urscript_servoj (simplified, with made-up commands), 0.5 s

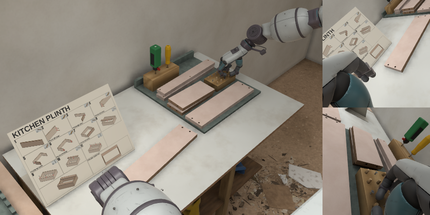R joints 79 68 -98 70 137 -34 -73, 685 -565 53, 7 2 -100, 74 67 6, 4, tips 24 41 133, 27 76 135, 8 54 93. L joints 98 74 -109 99 101 -33 -25, 641 422 167, 0 0 -100, -75 66 0, 119, tips 22 14 152, 30 -130 154, 6 -130 154. Torso joints 547. Base. Camera 189 902 1078, 40 -66 -63, -85 -52 0
right: servoj([1.3716, 1.1874, -1.7027, 1.2240, 2.3962, -0.5945, -1.2800])
right: rq_move(246)
right: set_thumb([0.024, 0.041, 0.133])
right: set_index([0.027, 0.076, 0.135])
right: set_middle([0.008, 0.054, 0.093])
left: servoj([1.7187, 1.2919, -1.9031, 1.7336, 1.7645, -0.5800, -0.4432])
left: rq_move(0)
left: set_thumb([0.022, 0.014, 0.152])
left: set_index([0.030, -0.130, 0.154])
left: set_middle([0.006, -0.130, 0.154])
set_torso([0.547])
set_base([0.000, 0.000, 0.0000])

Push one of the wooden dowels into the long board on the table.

right: servoj([1.3740, 1.1807, -1.7284, 1.2174, 2.4343, -0.5750, -1.3177])
right: rq_move(244)
right: set_thumb([0.024, 0.040, 0.133])
right: set_index([0.026, 0.076, 0.135])
left: servoj([1.7189, 1.2911, -1.9032, 1.7334, 1.7638, -0.5798, -0.4422])
set_base([0.000, 0.000, -0.0002])
